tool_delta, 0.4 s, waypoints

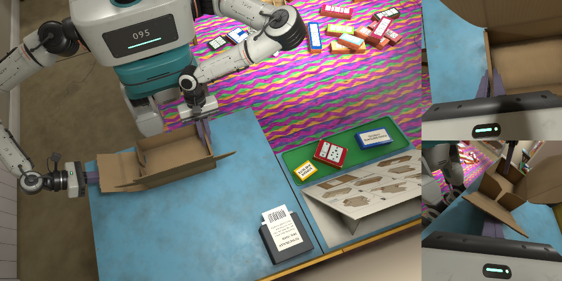R -402 878 320, 80 54 27, 50 -35 -79, 0. L -94 881 440, 10 93 -36, -95 -2 -31, 9. Base. Camera 917, -8 89 45, 100 9 0

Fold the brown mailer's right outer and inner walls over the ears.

R533516508507492424504 L500500501500500500498 B500500500
